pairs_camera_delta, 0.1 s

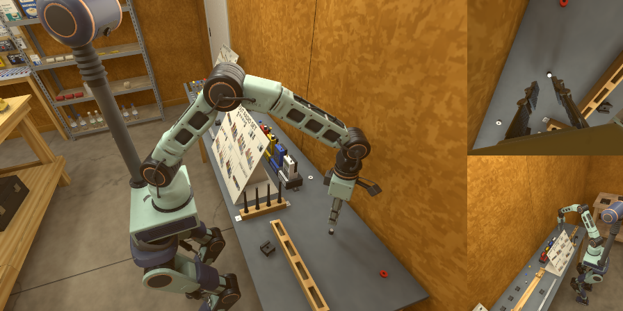R 327 192 788, 8 79 61, -49 56 -66, 35. Base. Camera 1590, -9 -79 -61

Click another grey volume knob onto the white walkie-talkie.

position x=+6 y=+24 z=+5 rotation rx=-0.1 ry=+1.2 rz=+0.3 | base forward=+0 left=+0 turn_left=+0.0
